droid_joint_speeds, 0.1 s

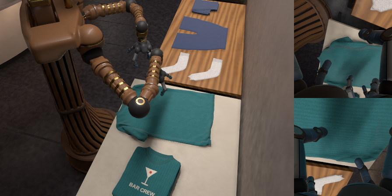R joints 80 81 -94 139 82 -94 -50, 449 -337 949, 0 0 -100, -33 95 0, 105, tips 0 -62 179, 142 0 161, 0 63 179, -146 0 157. L joints 17 84 -86 122 87 -96 -50, 458 -80 999, 0 -1 -100, 91 42 0, 105, tips 0 62 179, 146 0 157, 0 -62 179, -146 0 157. Torso joints 301. Base. Camera -85 -1454 2131, 27 64 -72, 92 -39 0

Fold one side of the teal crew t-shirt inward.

[-0.04, 0.01, 0.07, -0.39, 0.00, 0.00, -0.04, 0.57, 0.000, 0.041, 0.000, 0.000, 0.000, 0.000, 0.000, -0.036, 0.000, 0.000, 0.000, 0.000, 0.08, -0.12, -0.10, 0.05, -0.20, 0.14, -0.36, 0.57, 0.000, -0.040, 0.000, 0.000, 0.000, 0.000, 0.000, 0.034, 0.000, 0.000, 0.000, 0.000, 0.000, -0.001, 0.000, 0.01]
